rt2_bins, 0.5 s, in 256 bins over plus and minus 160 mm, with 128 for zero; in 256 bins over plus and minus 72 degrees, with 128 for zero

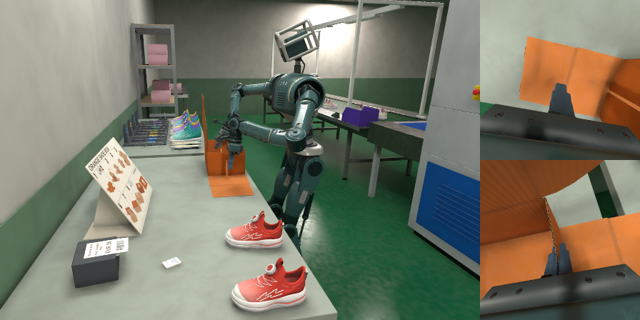R 461 -176 90, 53 0 -85, 1 -100 0, 1. L 432 269 108, 16 4 -99, 1 -100 -3, 0. Base. Camera 616 1682 587, -15 -94 -30, -99 16 1

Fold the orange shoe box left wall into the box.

0 128 128 128 128 128 128 254 113 214 101 132 130 128 254 128 128 128
